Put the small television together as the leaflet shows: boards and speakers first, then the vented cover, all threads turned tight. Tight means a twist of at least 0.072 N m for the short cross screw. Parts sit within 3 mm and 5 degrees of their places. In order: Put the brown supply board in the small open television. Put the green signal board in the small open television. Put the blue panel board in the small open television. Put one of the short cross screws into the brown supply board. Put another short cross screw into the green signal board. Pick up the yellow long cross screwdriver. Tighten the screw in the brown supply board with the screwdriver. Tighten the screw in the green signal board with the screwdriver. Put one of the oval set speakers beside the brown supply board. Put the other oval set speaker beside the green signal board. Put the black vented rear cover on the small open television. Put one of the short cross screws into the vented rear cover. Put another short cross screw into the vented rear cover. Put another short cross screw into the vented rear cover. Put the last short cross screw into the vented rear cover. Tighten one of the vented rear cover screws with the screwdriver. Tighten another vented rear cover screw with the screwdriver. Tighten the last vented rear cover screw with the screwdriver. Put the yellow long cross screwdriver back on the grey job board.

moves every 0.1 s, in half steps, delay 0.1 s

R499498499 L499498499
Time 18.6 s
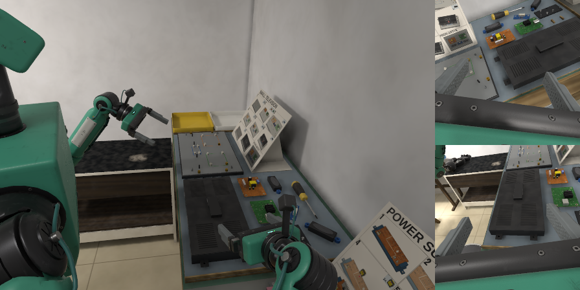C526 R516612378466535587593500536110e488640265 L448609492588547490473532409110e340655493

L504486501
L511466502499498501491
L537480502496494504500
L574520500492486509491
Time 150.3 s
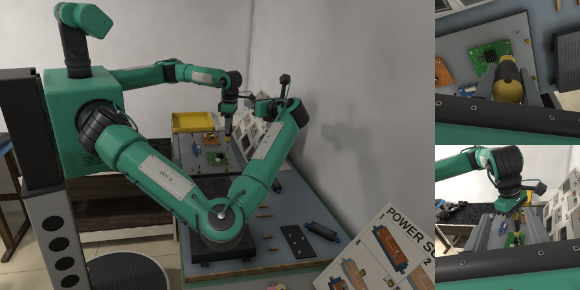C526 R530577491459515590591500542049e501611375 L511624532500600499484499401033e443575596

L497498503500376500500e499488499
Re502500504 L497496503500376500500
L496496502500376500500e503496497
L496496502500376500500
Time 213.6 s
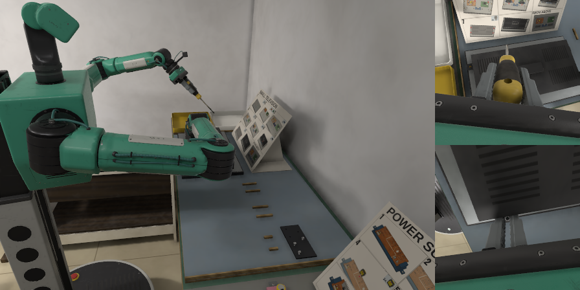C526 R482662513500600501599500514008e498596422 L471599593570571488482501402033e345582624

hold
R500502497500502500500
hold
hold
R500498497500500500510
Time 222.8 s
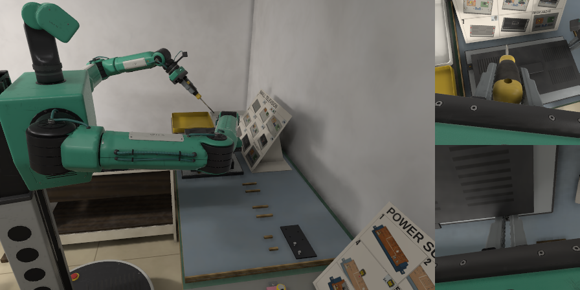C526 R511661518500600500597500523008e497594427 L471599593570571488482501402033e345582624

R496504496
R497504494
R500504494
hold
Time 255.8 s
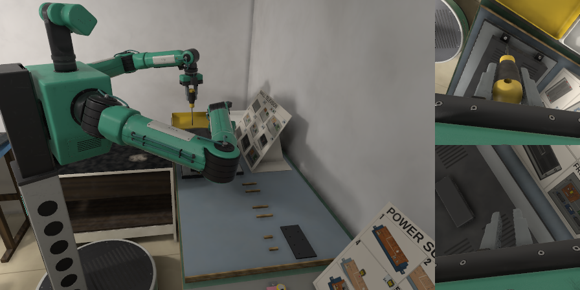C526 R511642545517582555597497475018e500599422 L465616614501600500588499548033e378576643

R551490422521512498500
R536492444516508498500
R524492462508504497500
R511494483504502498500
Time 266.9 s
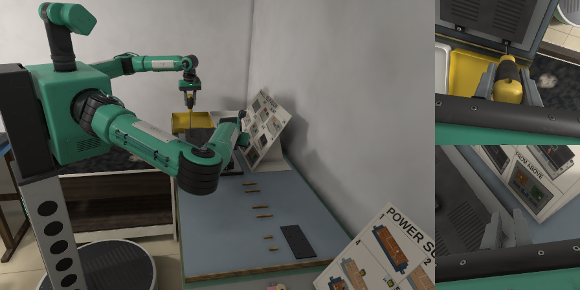C526 R524640527524571567594500466018e488592400 L463624614499600500408499461033e376578644

L499498501500378500500
L499496501500376500500
L499496501500376500500
L496498502500376500500
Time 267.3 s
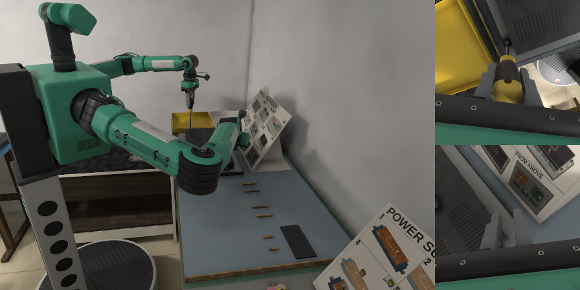C526 R524640527524571567594500466018e488592400 L464623614500600499472499404033e376579645

L496498502500376500500
L496498502500374500500
L496498502500374500500
L496498502500376500500
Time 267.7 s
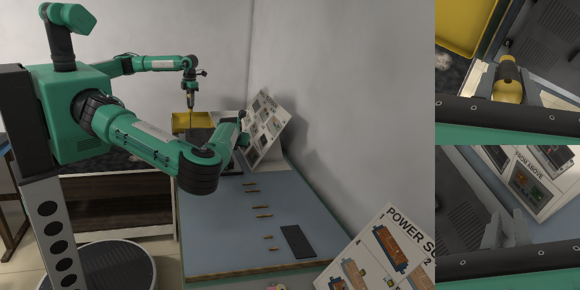C526 R524640527524571567594500466018e488592400 L463623615500600499558499419033e376579645

L496498502500376500500e501492499
L497498500500376500500
L496498499500376500500
L496496499500384500500
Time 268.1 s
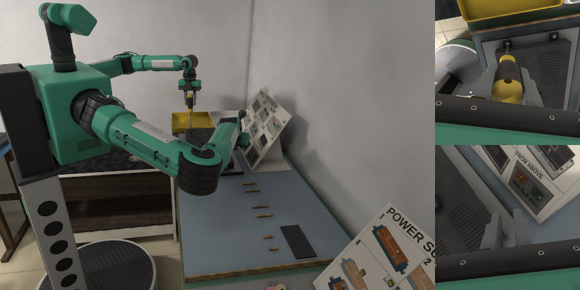C526 R524640527524571567594500466018e488592400 L463624615500600500600500495033e375577645

L494496500500424500500
hold
hold
L497498500500500500500
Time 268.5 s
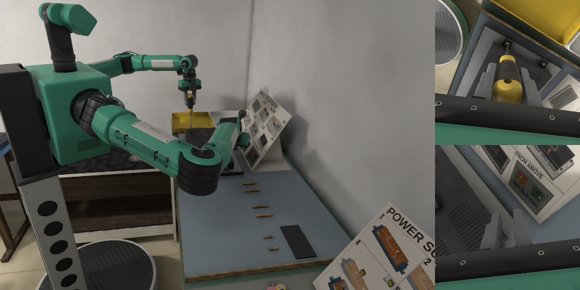C526 R524640527524571567594500466018e488592400 L463623615500600500588500548033e375577645

hold
L497500500
L497506500
L496512502500506500500
L496510502500532500500
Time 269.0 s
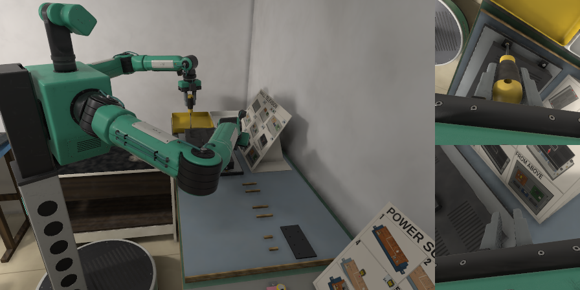C526 R524640527524571567594500466018e488592400 L463624615500600500588500548033e375577645

L499504501500564500500
L499504501500596500500
L500504500500616500500
L499504499500624500500
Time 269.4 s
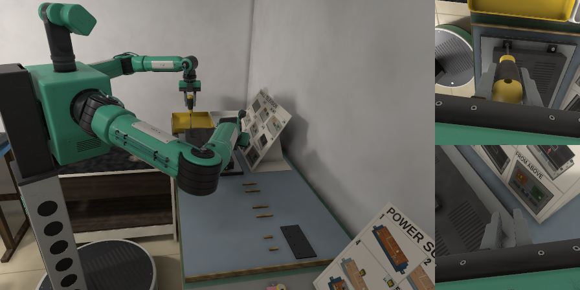C526 R524640526524571567594500466018e488592400 L463625615500600500600500498033e376578645

L499504499500624500500
L497504497500624500500
L497504497500624500500
L497504497500626500500
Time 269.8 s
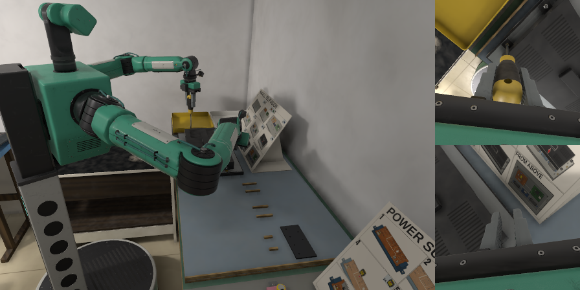C526 R524640527524571567594500466018e488592400 L464625615501600500561500421033e376579645

L496504499499626501500
L496504499499626501500
L494504497499626501500e506498497
L494504497501626501500
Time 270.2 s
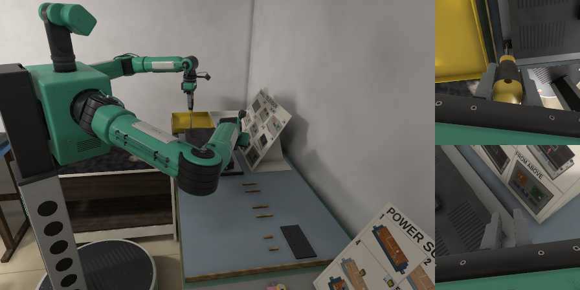C526 R524640526524571567594500466018e488592400 L464625614501600500476500403033e376580645

L493504499501624501500
L493504499500624503500
L492504500500624503500
L492504500500626503500
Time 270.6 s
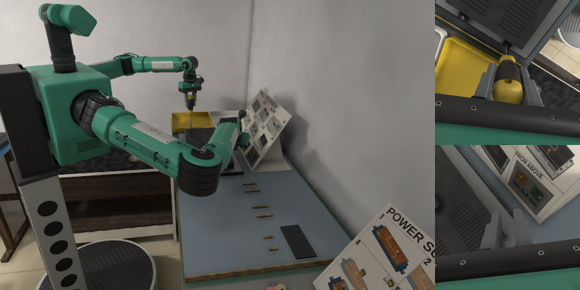C526 R524640526524571567594500466018e488592400 L464625614500600500410500457033e376579645

L493504502500626503500
L493504502501626501500
L493506502501626501500
L493506504501626501500
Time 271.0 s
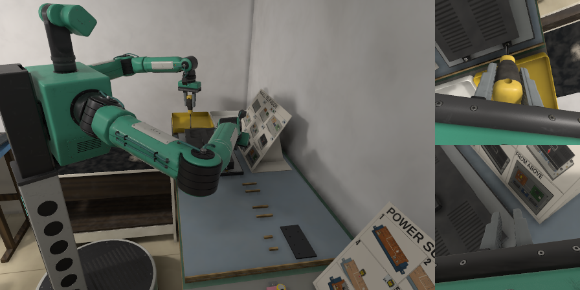C526 R524640526524571567594500466018e488592400 L463625614501600500411501545033e376580645

L496504504501616501500
L496498504501574501500
L496490502503524503500
L496488502501474501500e506486497
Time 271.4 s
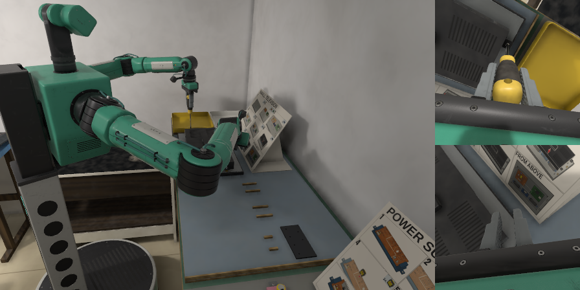C526 R524640527524571567594500466018e488592400 L463625614500600499457501590033e375580645

L497492500501436501500
L497496497500404500500
L497500497500386500500
L499498499500378500500
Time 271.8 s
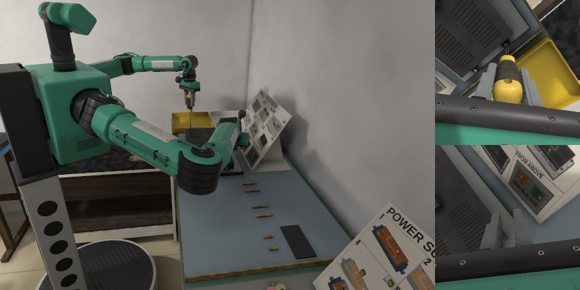C526 R524640527524571567594500466018e488591400 L463624614499600500418499557033e376578645

L500498500499378499500
L500498500499376499500
L499498499500376500500
L499498499500376500500
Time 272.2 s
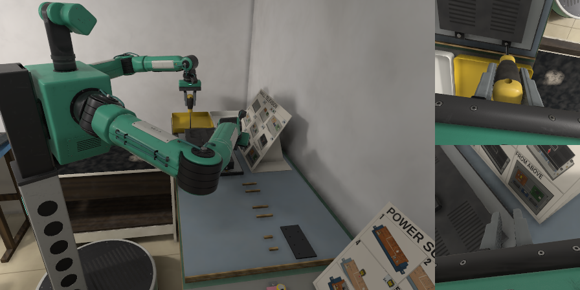C526 R524640527524571567594500466018e488591400 L463624614499600499404499472033e376579645

L500496500500376500500
L500496503500376500500
L499498501500374500500e501492499
L497498503501376499500
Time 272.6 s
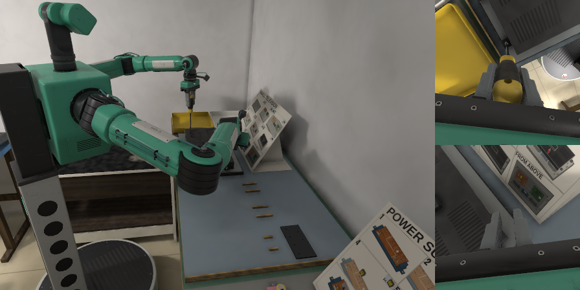C526 R524640527524571567594500466018e488591400 L464624614500600499462499408033e376579644

L497498503501376499500
L497496503500376500500
L496498502500376500500
L496498502500376500500
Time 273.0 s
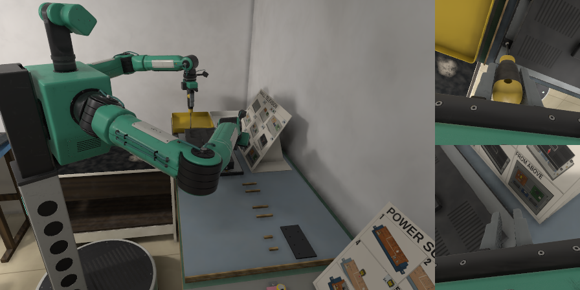C526 R524640527524571567594500466018e488592400 L464624615500600500549500413033e376577644

L494498503500376500500
L494498503499376499500
L494498503500376500500
L494498500500376500500
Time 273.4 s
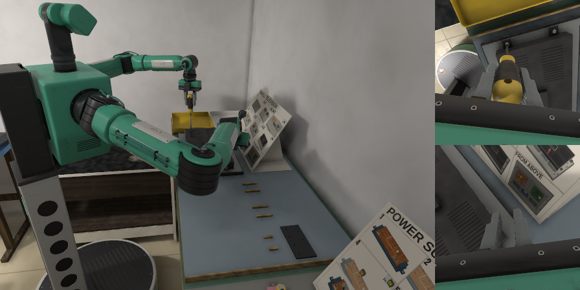C526 R524640527524571567594500466018e488592400 L463624615501600500599499483033e375577645

L496496499500384500500
L496498499500426500500
L496498499500470500500
hold
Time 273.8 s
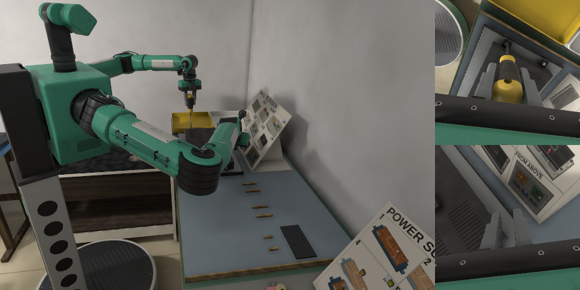C526 R524640527524571567594500466018e488592400 L463624615500600501588500548033e375577645

hold
L496504502
L496510502499506499500
L497510500500534500500
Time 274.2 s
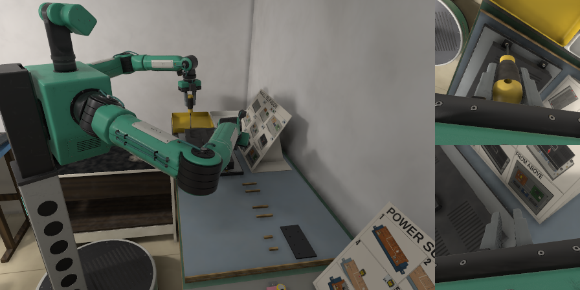C526 R524640527524571567594500466018e488592400 L463625615500600501588500548033e375577645

L499504501500566500500
L499502501500594500500
L499504501500614500500
L499504499500624500500e506498497
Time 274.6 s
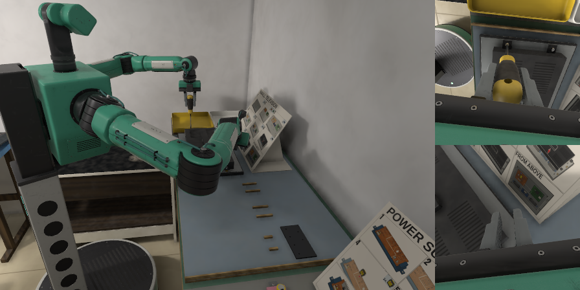C526 R524640526524571567594500466018e488592400 L463625615501600500600499499033e375578645

L499504499501626501500
L497504497501626501500
L496504499500626500500
L496504499499624501500
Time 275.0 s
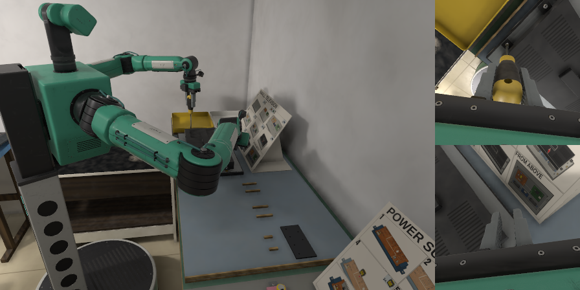C526 R524640526524571567594500466018e488592400 L464625615501600500561500421033e376577645

L494504500500624503500
L494504497501626501500
L493504499501626501500
L494504500501626501500
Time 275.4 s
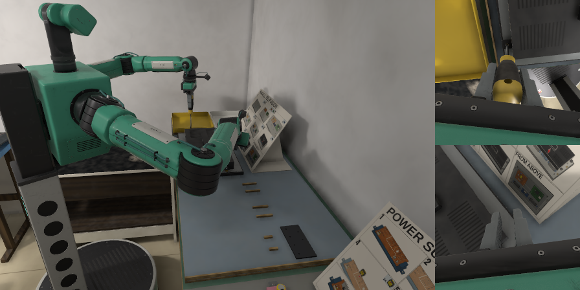C526 R524640526524571567594500466018e488592400 L464625614501600500476500403033e376578645

L494504500500624503500
L494504500500626503500
L493504502501626501500
L493504502501624501500
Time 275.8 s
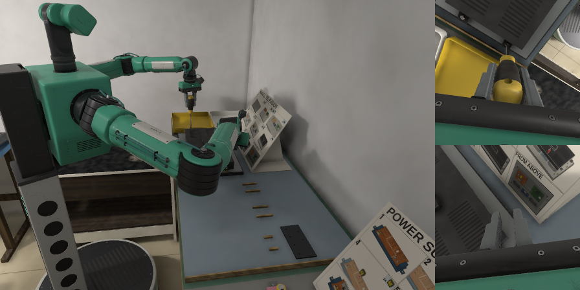C526 R524640526524571567594500466018e488592400 L464625614500600499409500458033e376579645

L493504502501624501500e506496497
L493504502503626503500
L494504503503626503500
L493504504503626503500
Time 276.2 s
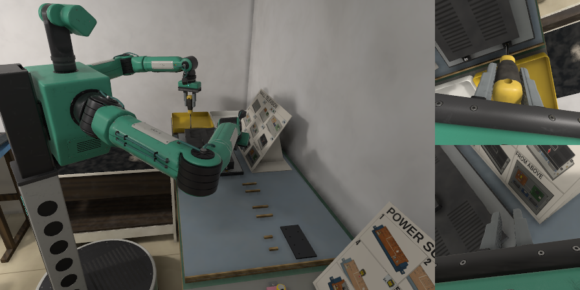C526 R524640526524571567594500466018e488592400 L463625614500600499411500545033e375579645

L493502504501616501500
L494496503503576500500
L496490502503526500500
L496488502503472503500
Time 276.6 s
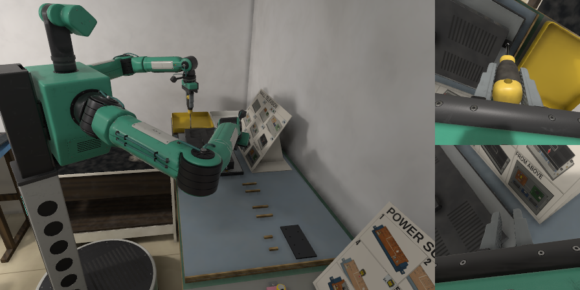C526 R524640527524571567594500466018e488592400 L463625614500600499457501590033e375579645

L497492500501434501500
L499496499500404500500
L499498499499386499500
L499498499499378499500
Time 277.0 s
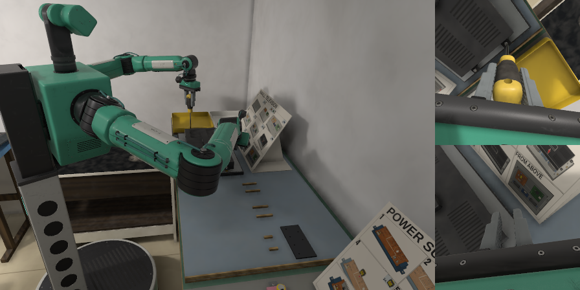C526 R524640527524571567594500466018e488592400 L463624615499600500418499557033e376578645

L497498500500378500500
L497498500500376500500
L499498499500376500500e506492497
L500498500500376500500
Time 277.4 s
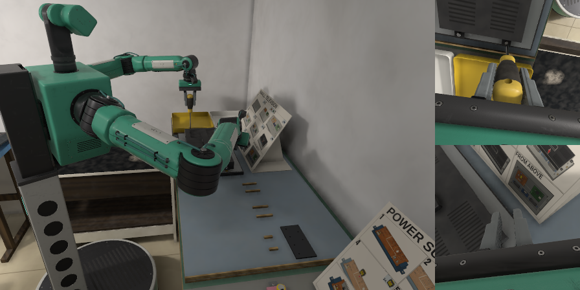C526 R524640527524571567594500466018e488592400 L463624614499600500404499472033e376578645

L499496501501376499500
L499498501500376497500
L497498503499376499500
L497498503500376500500
